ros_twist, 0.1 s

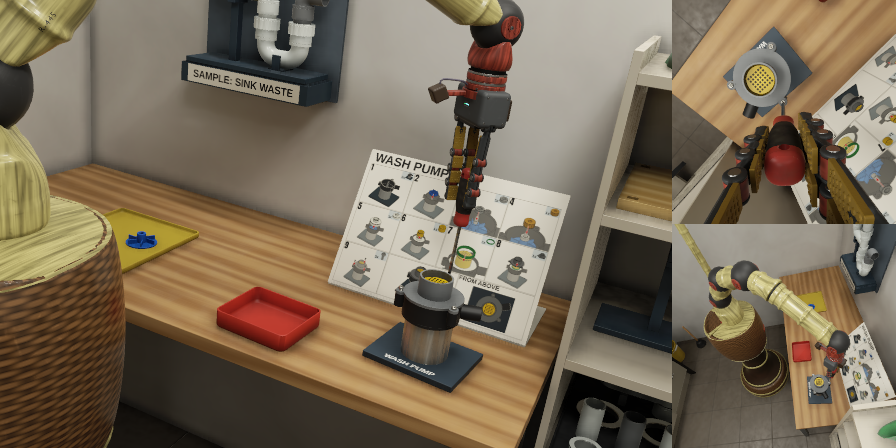R 546 -528 299, -1 1 -100, 76 65 0, 30. Base. Camera -635 -738 666, 88 32 -36, 38 -92 11

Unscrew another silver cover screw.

twist: {linear: {x: 0.000, y: -0.007, z: 0.004}, angular: {x: -0.03, y: 0.04, z: -2.21}}
gripper: {position: 0.021}
cmd_vel: {linear: {x: 0.000, y: 0.000}, angular: {z: 0.00}}
